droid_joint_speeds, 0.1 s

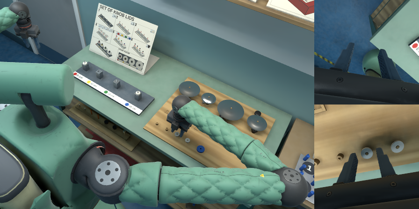R joints 99 62 -109 137 84 -79 75, 523 -240 42, 0 0 -100, 0 -100 0, 38. L joints 106 105 -94 122 93 -102 46, 450 663 183, 0 0 -100, 48 -88 0, 48. Torso joints 590. Base. Camera -149 -531 1124, 54 34 -77, 57 -82 4

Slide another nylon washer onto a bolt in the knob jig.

[-0.03, 0.00, -0.01, -0.01, -0.04, 0.02, 0.00, 0.66, 0.00, 0.00, 0.00, 0.00, 0.00, 0.00, 0.00, 0.56, 0.000, 0.000, 0.000, 0.00]
